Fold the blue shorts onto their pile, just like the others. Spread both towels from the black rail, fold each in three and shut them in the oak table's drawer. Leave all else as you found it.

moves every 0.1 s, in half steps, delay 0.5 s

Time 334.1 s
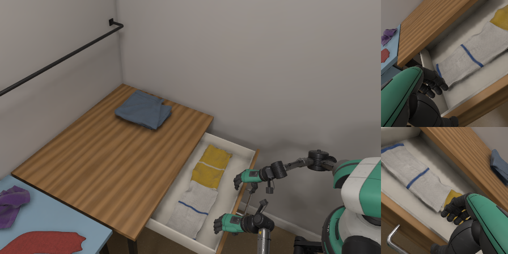C542 R587769437496600501406496534051t515514624i521580625m504579625r488580622l473582610e683748470 L564773388497600502589503454050t515486625i521421625m504421626r487421622l473418609e576733290

R490492507509502524500t500506500i500495500m500495500r500495500l500497500 L484482495
R490492507509502526500t500501500i500500501m500499500r500496500l499495500 L484482495502502502500
R490490507509504526500t500507499i500497500m500498500 L484482495
R490492507509504524500t500501500i500498500l500500499 L484482495500502502500
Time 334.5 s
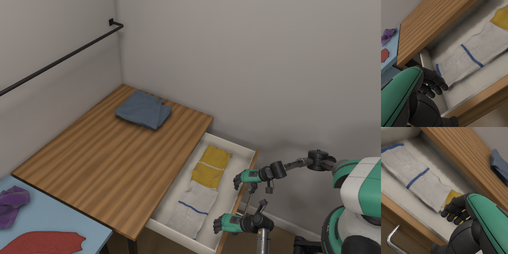C542 R587769437495600502406495534050t515514624i521580625m504579625r488580622l473582610e683748470 L563773388498600502589503454050t515486625i521421625m504421626r487421622l473418609e576733290

R488492507509502524500t500505499i500496499m500498499l500499500 L484482497500502502500
R488492507511502525500t500497500i500499500m500499500 L484482497502502502500
R488494507511502525500 L484482495
R492494504509502524500 L484482495500500502500
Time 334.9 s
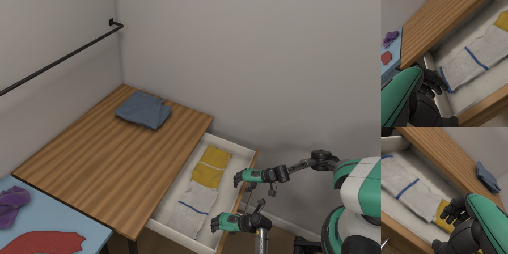C542 R584767439478597509409476535039t515521624i521575626m504574625r488573622l472576610e687748470 L560769387496600503588505452050t515486625i521421625m504421626r487421622l473418609e575732289

R502496500511502525500 L488484497500502502500
R512498495512502529500 L490486497500502502500
R518498491512502529500 L492484496502502502500
R520498491514502529500 L494484496502502502500
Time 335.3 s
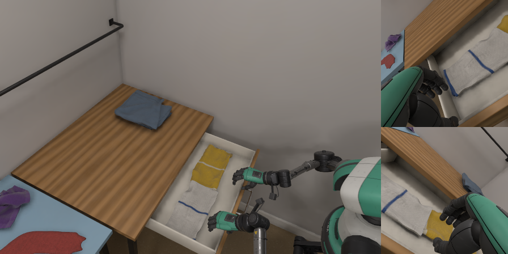C542 R581764441461591517416458535034t515523624i521572625m504572625r488572622l472575609e692748470 L556765386495600503587506451050t515486625i521421625m504421626r487421622l473418609e575730287

R520500491514502529500 L494484496500502502500
R520500491514502529500 L494484498500502502500
R518500491514502529500 L492486498500502500500
R520504491514502527500 L494488496500502500500
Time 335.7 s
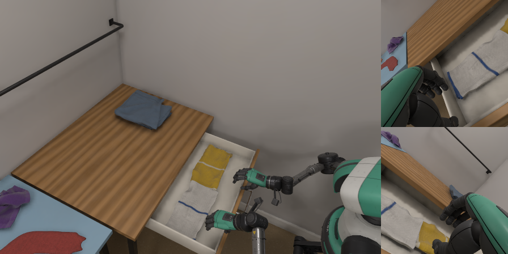C542 R581763441445580524427440532036t515521624i521572625m504572625r488572622l472575609e698750468 L553762385494600504587507450050t515486625i521421625m504421626r487421622l473418609e575728286

R535518482511500521500e528500490 L496492496
R553534475507500516500e532492492
R561544473505500512500 L500498500
R559546473505500510500
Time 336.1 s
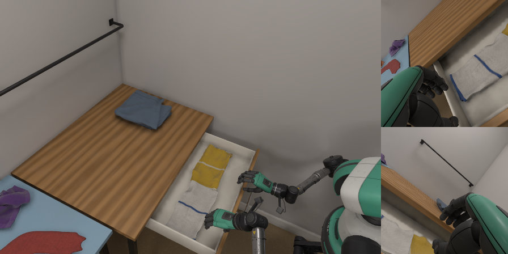C542 R585763439430563533443423527036t515521624i521572625m504572625r488572622l472575609e705751465 L552759385493600505586509449050t515486625i521421625m504421626r487421622l473418609e575727285

R543552480500500496500
R525556489491500482500
R518560493489500475500
R516558493489500475500
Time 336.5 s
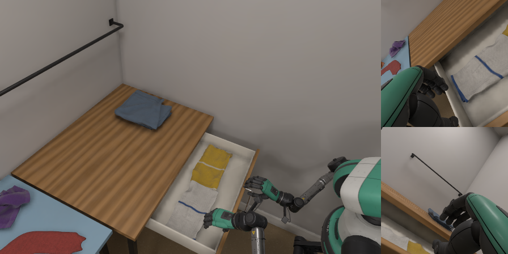C542 R594768435422551537454414522036t515521624i521572625m504572625r488572622l472575609e711752462 L551757384493600505585509448050t515486625i521421625m504421626r487421622l473418609e575726284

R508544498489500477500
R496532502491500480500
R490526505493500482500
R492524504493502484500
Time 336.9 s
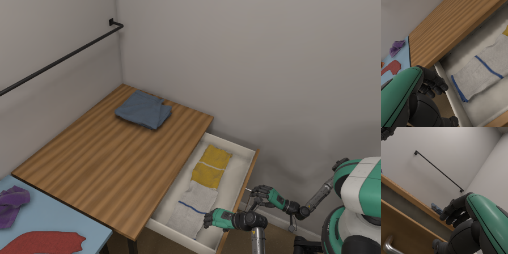C542 R602780431425556535450417524036t515521624i521572625m504572625r488572622l472575609e716751460 L551757384493600505585509449050t515486625i521421625m504421626r487421622l473418609e575726284

R496514502495500490500
hold
hold
hold
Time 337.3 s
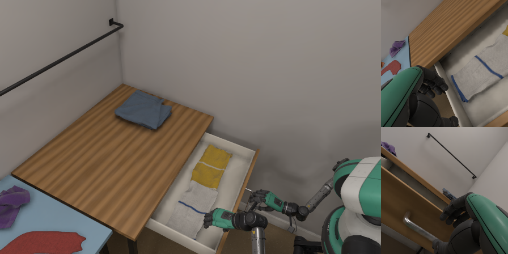C542 R603790431435569531437428530036t515521624i521572625m504572625r488572622l472575609e717751459 L551757384493600505585509449050t515486625i521421625m504421626r487421622l473418609e575726285

hold
R494508504
R488516507500502498500
R484518509
R484516507
